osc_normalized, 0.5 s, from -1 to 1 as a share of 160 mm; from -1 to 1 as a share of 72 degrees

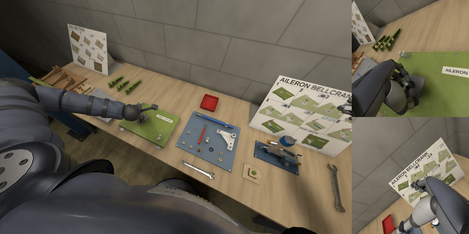R 462 -384 359, 58 69 -43, 63 -72 -29, 96, tips 15 -12 123, 21 106 124, 4 106 125, -13 107 122, -28 104 102. L 438 328 26, 1 -1 -100, -82 -58 0, 8, tips 18 -30 107, 18 -62 108, 6 -44 65, -10 -41 58, -22 -41 52. Base. Head 17 56. Camera 118 21 613, 54 16 -83, 29 -96 0

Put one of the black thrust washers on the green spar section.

[0.000, 0.000, 0.000, 0.000, 0.000, 0.000, -1.00, 0.000, 0.000, 0.000, 0.000, 0.000, 0.000, 0.000, 0.000, 0.000, 0.000, 0.000, 0.000, 0.000, 0.000, 0.000, 0.002, 0.002, -0.057, 0.000, 0.000, 0.000, 1.00, 0.000, 0.000, 0.000, 0.000, 0.000, 0.000, 0.000, 0.000, 0.000, 0.000, 0.000, 0.000, 0.000, 0.000, 0.000, 0.000, 0.000, 0.000, 0.000, 0.000]
